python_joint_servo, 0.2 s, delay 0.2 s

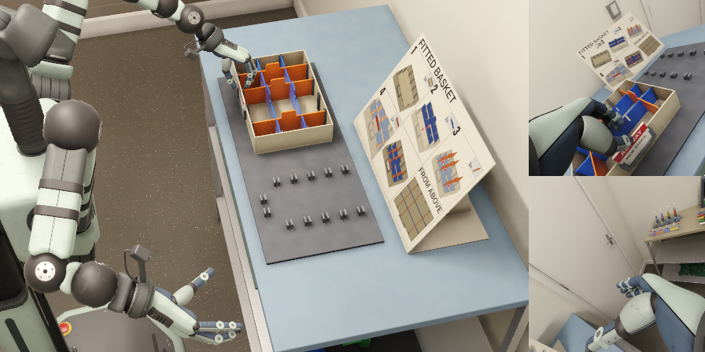R joints 164 -7 -106 137 -81 -7 62, 316 -452 365, 92 30 -26, 20 -92 -34, 81, tips 13 -10 103, 18 89 104, 3 90 105, -11 90 102. L joints 153 36 -10 108 -15 -13 -37, 523 290 121, 3 -28 -96, -96 27 -11, 18, tips 13 -24 105, 18 -55 105, 3 -55 105, -10 -55 102. Torso joints 700. Base. Camera 226 -1112 1432, 16 63 -76, 96 -27 -2
right.servo_j([2.863, -0.129, -1.850, 2.394, -1.408, -0.117, 1.083])
right.gripper.move(0.081)
right.move_thumb(0.013, -0.010, 0.103)
right.move_index(0.018, 0.089, 0.104)
right.move_middle(0.003, 0.090, 0.105)
right.move_ring(-0.011, 0.090, 0.102)
left.servo_j([2.667, 0.620, -0.168, 1.887, -0.257, -0.225, -0.651])
left.gripper.move(0.018)
left.move_thumb(0.013, -0.024, 0.105)
left.move_index(0.018, -0.055, 0.105)
left.move_middle(0.003, -0.055, 0.105)
left.move_ring(-0.010, -0.055, 0.102)
torso.move(0.700)
base.move(0.000, 0.000, 0.000)

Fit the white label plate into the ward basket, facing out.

right.servo_j([2.862, -0.130, -1.848, 2.394, -1.407, -0.116, 1.085])
left.servo_j([2.911, 0.710, -0.275, 1.938, -0.289, -0.408, -0.576])
left.gripper.move(0.042)
left.move_thumb(0.013, -0.011, 0.105)
left.move_index(0.018, -0.067, 0.105)
left.move_middle(0.003, -0.068, 0.105)
left.move_ring(-0.010, -0.068, 0.102)
